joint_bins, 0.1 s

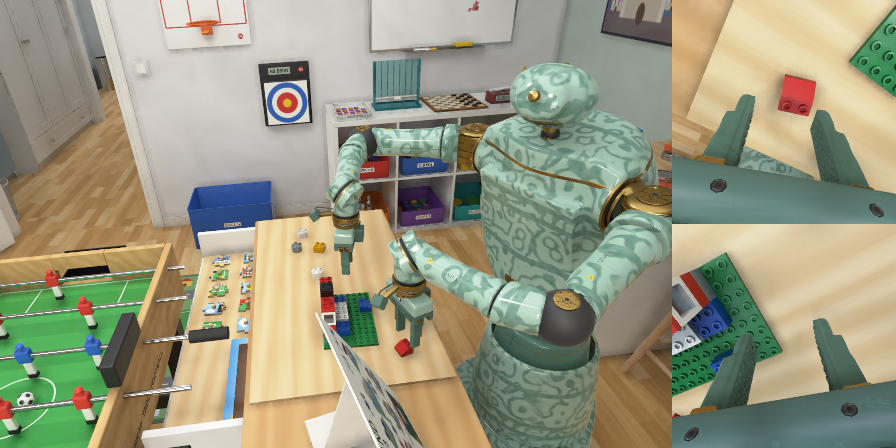R joints 103 49 -94 106 -125 102 -119, 523 -234 93, 1 0 -100, -58 -81 -1, 48. L joints 92 18 -83 92 116 -115 109, 521 43 71, -1 1 -100, -4 -100 -1, 48. Torso joints 199. Base. Camera 974 660 780, -37 -79 -49, -89 45 -4

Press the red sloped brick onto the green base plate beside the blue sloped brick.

128 139 128 122 130 126 119 110 128 127 128 128 128 128 128 110 128 128 128 128
